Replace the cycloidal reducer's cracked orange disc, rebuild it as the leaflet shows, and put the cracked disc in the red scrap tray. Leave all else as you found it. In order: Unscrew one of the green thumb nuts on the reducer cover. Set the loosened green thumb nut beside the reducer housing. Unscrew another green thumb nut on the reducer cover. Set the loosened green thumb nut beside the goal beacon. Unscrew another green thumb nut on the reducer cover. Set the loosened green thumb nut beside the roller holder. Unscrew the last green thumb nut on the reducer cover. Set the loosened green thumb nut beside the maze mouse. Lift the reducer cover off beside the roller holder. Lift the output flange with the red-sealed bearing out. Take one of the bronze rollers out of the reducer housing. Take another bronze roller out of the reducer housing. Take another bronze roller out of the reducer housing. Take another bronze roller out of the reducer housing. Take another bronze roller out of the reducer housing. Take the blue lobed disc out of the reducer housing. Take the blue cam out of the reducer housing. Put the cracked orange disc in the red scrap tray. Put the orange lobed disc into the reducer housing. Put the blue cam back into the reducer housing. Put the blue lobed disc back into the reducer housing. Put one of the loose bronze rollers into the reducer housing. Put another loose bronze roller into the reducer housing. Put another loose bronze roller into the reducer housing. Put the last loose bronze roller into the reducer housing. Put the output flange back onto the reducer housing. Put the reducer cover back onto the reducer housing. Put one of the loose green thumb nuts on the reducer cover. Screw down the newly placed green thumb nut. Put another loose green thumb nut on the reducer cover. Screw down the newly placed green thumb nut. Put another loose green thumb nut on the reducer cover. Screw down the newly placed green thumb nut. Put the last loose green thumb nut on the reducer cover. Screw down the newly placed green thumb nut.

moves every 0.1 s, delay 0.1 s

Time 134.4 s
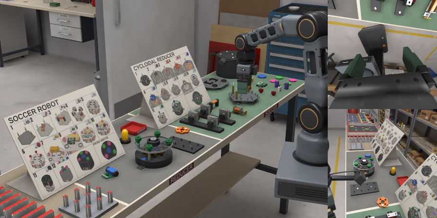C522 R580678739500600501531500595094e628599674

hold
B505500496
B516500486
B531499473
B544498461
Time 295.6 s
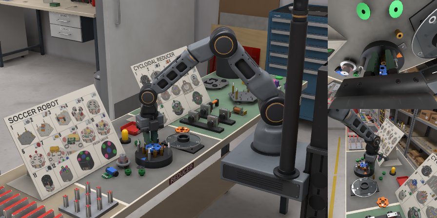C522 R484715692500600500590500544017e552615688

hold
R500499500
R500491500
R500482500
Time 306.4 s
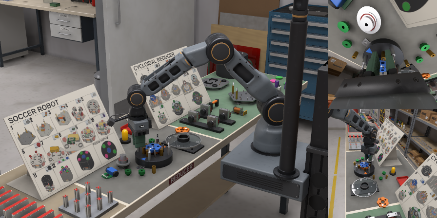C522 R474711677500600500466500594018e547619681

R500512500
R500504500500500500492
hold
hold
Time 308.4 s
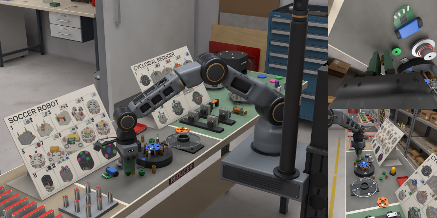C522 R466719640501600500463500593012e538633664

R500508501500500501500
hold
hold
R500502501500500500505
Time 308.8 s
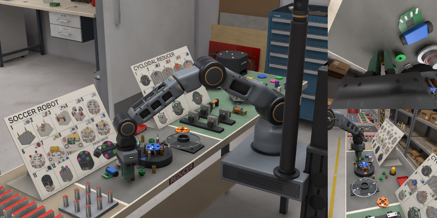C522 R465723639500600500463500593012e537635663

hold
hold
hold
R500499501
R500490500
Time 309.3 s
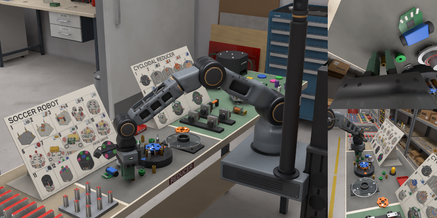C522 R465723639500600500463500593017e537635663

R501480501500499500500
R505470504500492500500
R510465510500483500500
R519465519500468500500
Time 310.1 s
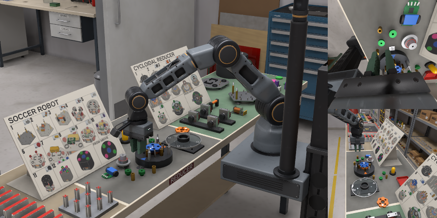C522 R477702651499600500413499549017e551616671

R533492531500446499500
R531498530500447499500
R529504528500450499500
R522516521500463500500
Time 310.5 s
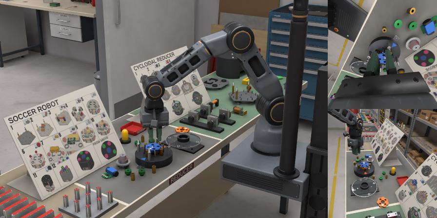C522 R491698664500600500405500469017e564607678

R514526514500477500500
R506528506500489499500
R501522502
R500513500
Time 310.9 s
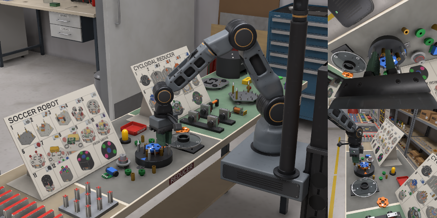C522 R497707671500600500424500435017e565606680

R500504500500500500500
hold
hold
hold
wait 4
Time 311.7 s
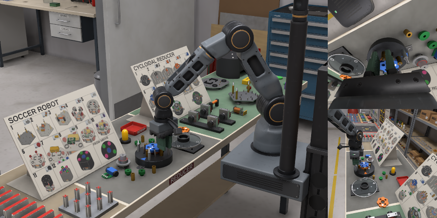C522 R497711671500600500424500435017e563607680

R500508500
R500515500
R500512500
R500504500500500501493
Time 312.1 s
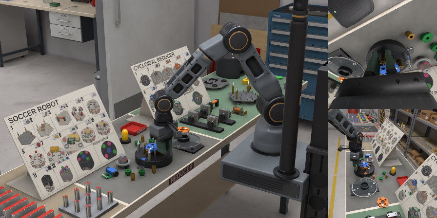C522 R497715671500600500424500435017e561608679

hold
hold
hold
R500498501
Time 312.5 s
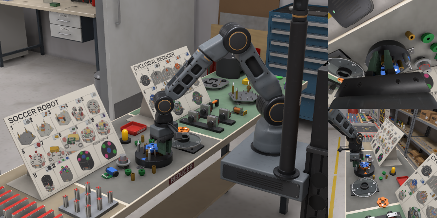C522 R497715671500600500424500435013e561609679

R500490501
R500481500
R500475500
R501473501
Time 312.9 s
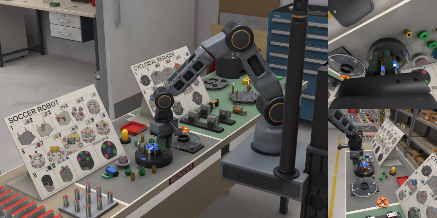C522 R497709671500600500424500435012e563607680

R507471505500502500500
R515471509500504499500
R525486515500506499500
R531507519500508500500
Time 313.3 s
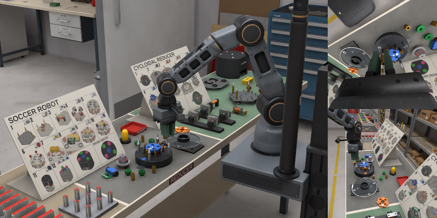C522 R502697674500600500422500438012e572603681

R530531519500508500500
R524546515500506500500
R515547510501504499500
R508538505
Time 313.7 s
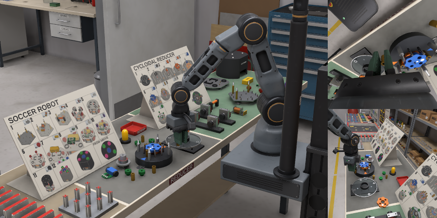C522 R514712681500600500416500446012e575602684

R503527501500501500500
R501516500
R500507500
hold
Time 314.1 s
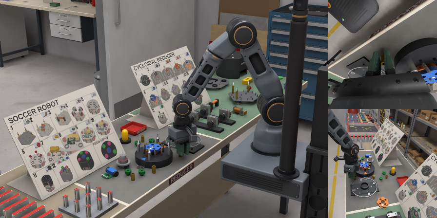C522 R515722682500600500415500448013e567605683

R500501500
hold
R500501500500500500505
hold
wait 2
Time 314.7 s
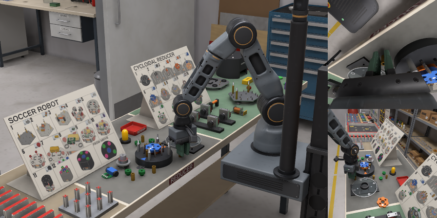C522 R515723682500600500415500448012e567605683

hold
hold
R500498500
R500490500
R499479500500501500500
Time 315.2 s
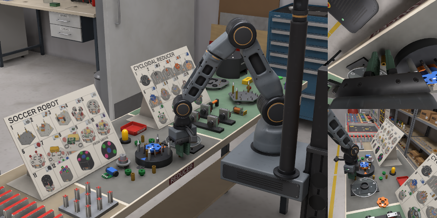C522 R515723682500600500415500448017e567605683

R496468501500510500500
R490461502500522500500
R483463503500538500500
R478469504500551500500
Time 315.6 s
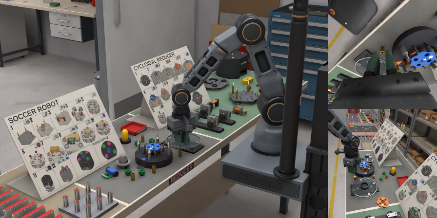C522 R513710682500600500407500462017e575602684

R476478504500557500500
R475485504500558500500
R475491505500558499500
R476495505500558499500
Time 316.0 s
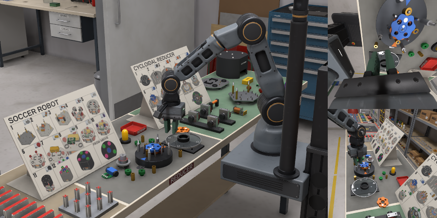C522 R503699684499600500409500542017e574602684

R476497504501558500500
R475499504501558500500
R475500504501557500500
R476501505501557501500
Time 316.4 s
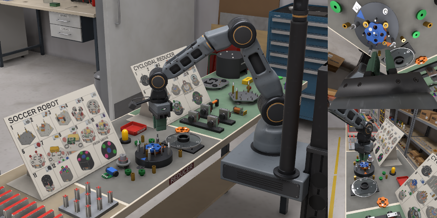C522 R492697686500600500474500597017e566606685

R477502505500557501500
R477505504500556501500
R480515504500548500500
R484526503500537500500
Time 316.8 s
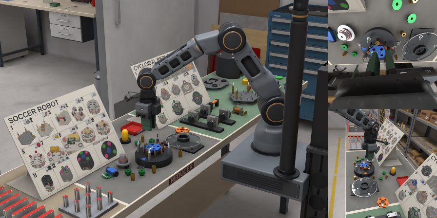C522 R481699688500600500556500583017e557611686

R491528502500520500500
R497524500
R501513499
hold
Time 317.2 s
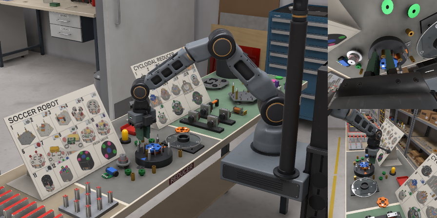C522 R477710689501600500581500558017e550616686

hold
hold
hold
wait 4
R500509501
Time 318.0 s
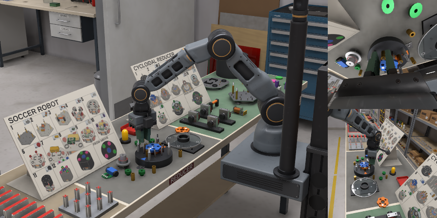C522 R477710688500600500581500559017e550616686

R499516501
R499513500
R500504500501500501492
hold
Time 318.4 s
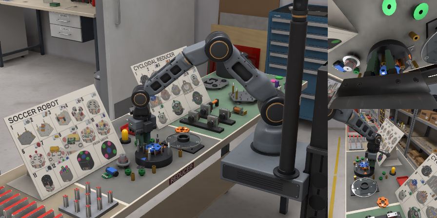C522 R477715688500600500581500559017e548618686

R500499500500500500500
R500500500
hold
hold
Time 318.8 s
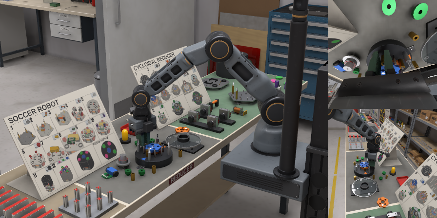C522 R477715688500600500581500559012e548618686

R500498500
R500490500
R500481500
R501477501
R501479504
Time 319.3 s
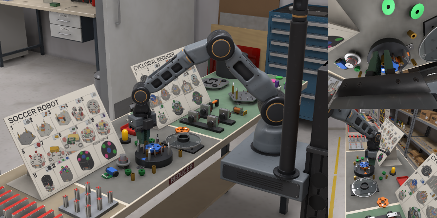C522 R477711688500600500581500559012e550616686

R504488516500501500500
R507496532500502500500
R512503548500503500500
R514508558500503500500
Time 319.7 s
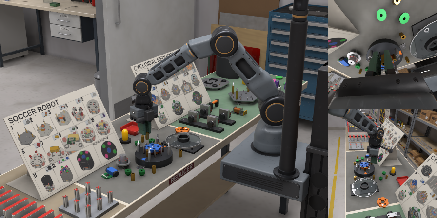C522 R479705696500600500582500558012e553614689

R515516561500503500500
R514524556500503500500
R511529543
R507530527500501500500
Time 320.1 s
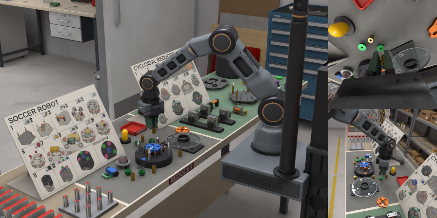C522 R485712721499600500584501554012e553615700

R503524512
R500517504
R500508500
hold
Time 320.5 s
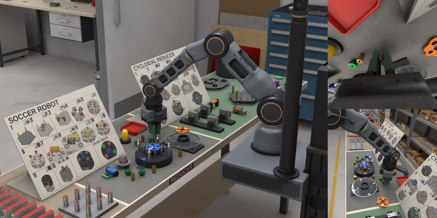C522 R487722728500600500585501553012e549620705

hold
hold
R500501500500500500505
hold
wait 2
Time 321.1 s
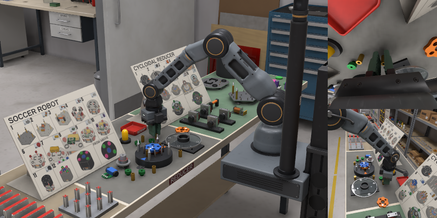C522 R487723728500600500585500553016e549620704

R500494500
R500485500
R500475496500496500500
R499468489500489500500
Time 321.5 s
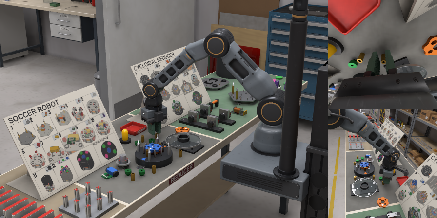C522 R487720728499600500585501553017e550619704

R498465476500475500540
R498466460500459499540
R497472450500448499540
R497480448500445500540
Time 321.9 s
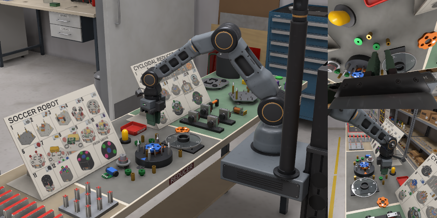C522 R486705718500600500559500581017e557612697

R497486448499445500540
R497490447499444500539
R497496449500446500500
R497500450500447499500
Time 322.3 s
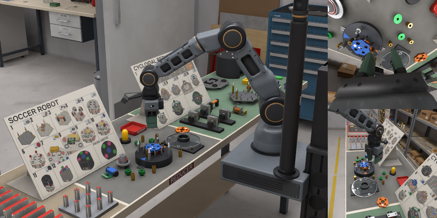C522 R485698695499600500480500598046e560609688

R497509458499455499500
R498522470499467500500
R499528484499482500500
R500527494500493500500
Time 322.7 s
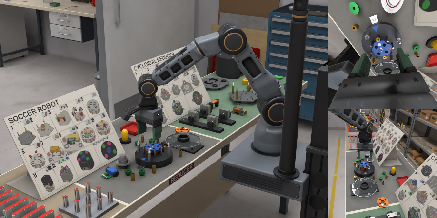C522 R484702676500600500423500564067e557611682

R500519499
hold
hold
hold
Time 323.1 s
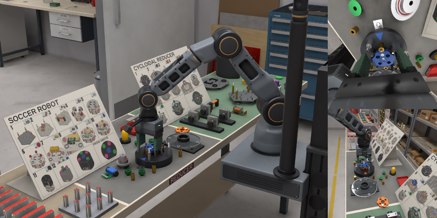C522 R484711675500600501419500559067e554613681

hold
hold
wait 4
R500509500
R500516500
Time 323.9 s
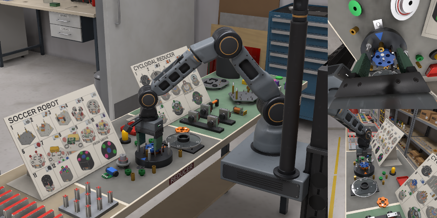C522 R483711675500600500419499559067e554613681

R500513500499500500500
R500504500499500500488
hold
hold
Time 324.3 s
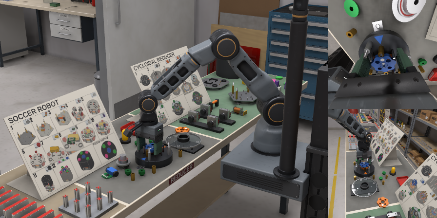C522 R484715675500600500419500559067e552615681

hold
R500498500
R500490500
R500481500
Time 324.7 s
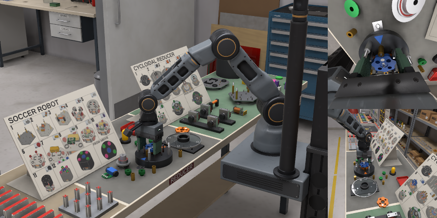C522 R483714675500600500419500559061e552615681

R501476500
R499474499
R494473491
R489472480500498500500
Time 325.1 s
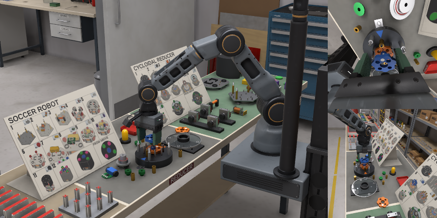C522 R483704674500600500420500559061e556612681

R481483467500497500500
R474496456500496500500
R470507449500496500500
R469513446500496500500
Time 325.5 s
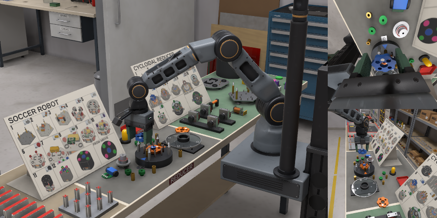C522 R474698658500600500417500555061e552615676

R470520447500495500500
R471527449500495501500
R474536455499496501500
R477543462499497501500
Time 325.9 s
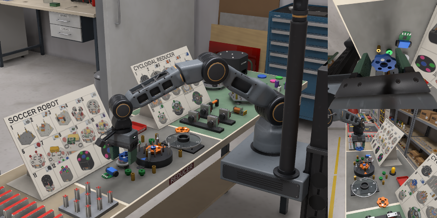C522 R461708635500600501413500550061e539631664

R485543475
R493538487500499500500
R497527495
R498517500
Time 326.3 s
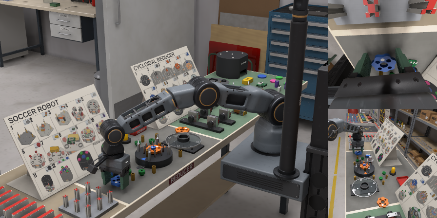C522 R456725626501600501412500547061e532651657

R499508501
hold
hold
R500502501500500501510
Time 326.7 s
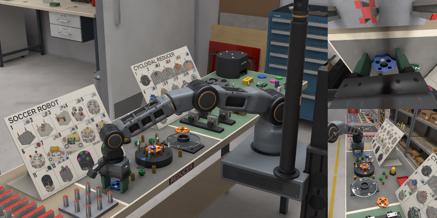C522 R455727626500600500412500547061e531654656

R500502501500500501506
hold
hold
hold
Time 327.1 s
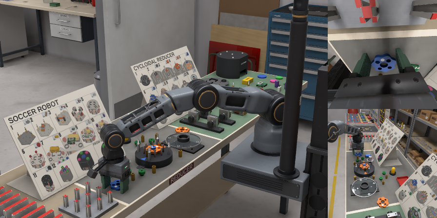C522 R456727626500600500412500547066e531653656

hold
R500497500
R500487500
R503475505500500500460
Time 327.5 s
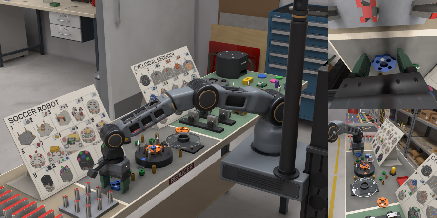C522 R455726626500600500412500547067e531653656

R508466514500501500460
R515464526500502500460
R524468540500503500500
R530473551500504499466
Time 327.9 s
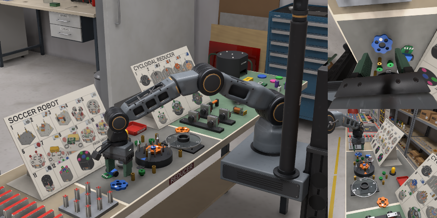C522 R460713634499600500413499549055e535640660

R533479556500504499500
R533486557500504499500
R534492557500504499500
R533497555500504499500
